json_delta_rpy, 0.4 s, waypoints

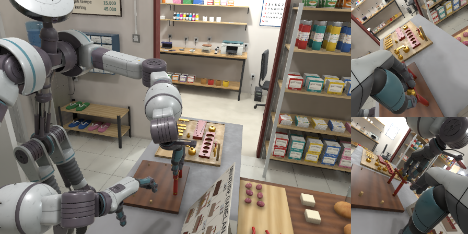R 620 -355 993, 22 43 -87, 37 79 48, 119, tips 21 -14 152, 30 130 154, 6 130 154. L 698 -144 1014, 1 -1 -100, 6 -100 1, 19, tips 21 -39 153, 33 -77 154, 9 -78 154. Base. Camera 909 -969 1620, -24 88 -41, 96 28 4

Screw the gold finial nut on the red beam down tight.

{"right": {"position": {"x": 0.0, "y": 0.7, "z": 0.6}, "rotation": {"roll": 0.0, "pitch": -0.1, "yaw": 0.0}, "thumb": {"thumb_x": -0.1, "thumb_y": 0.1, "thumb_z": 0.0}, "index": {"index_x": 0.0, "index_y": -0.1, "index_z": 0.0}, "middle": {"middle_x": 0.0, "middle_y": -0.1, "middle_z": 0.0}}, "left": {"position": {"x": -0.7, "y": 0.7, "z": 0.8}, "rotation": {"roll": 0.5, "pitch": 0.3, "yaw": 2.7}, "grip": 0.15, "thumb": {"thumb_x": 0.4, "thumb_y": -0.3, "thumb_z": 0.1}, "middle": {"middle_x": 0.0, "middle_y": 1.0, "middle_z": 0.0}}, "base": {"forward": 0.2, "left": -0.2, "turn_left": 0.0}}
